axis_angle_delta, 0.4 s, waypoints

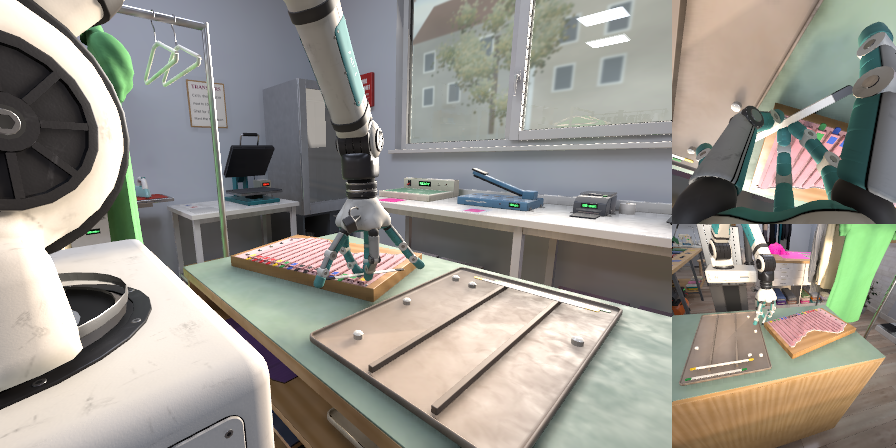R 543 214 69, 4 -2 -100, 35 94 0, 10, tips 0 -13 147, 105 -34 135, 8 11 147, -7 10 147, -104 -34 137. Base. Camera 100 -234 299, 62 75 -21, 77 -64 -2

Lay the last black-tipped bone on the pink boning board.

position: -8.1 7.7 0.0; rotation: 0.01 0.01 1.00 25.7; gripper: 0.0; thumb: 0.0 0.3 -0.2; index: 0.0 0.0 0.0; middle: -0.1 -0.2 -0.1; ring: 0.2 -0.3 -0.2; little: -0.4 -0.1 -0.4
base: 0.0 0.0 0.0
